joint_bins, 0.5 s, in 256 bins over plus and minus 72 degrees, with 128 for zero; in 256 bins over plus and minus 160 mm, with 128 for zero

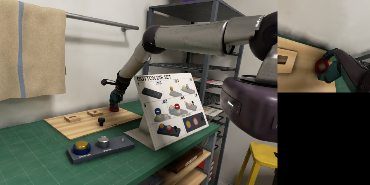R joints 30 92 -36 36 41 23 2, 625 -503 25, 0 0 -100, 58 -81 0, 51, tips 16 15 124, 24 80 125, 5 81 125, -10 41 58, -22 41 52. Torso joints 862. Base. Camera 267 502 369, 21 -95 -22, -97 -23 7

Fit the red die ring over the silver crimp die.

113 114 115 149 126 133 151 95 128 128 128 128 128 128 128 128 128 127 130 126 128 129 127 128 128 128 128
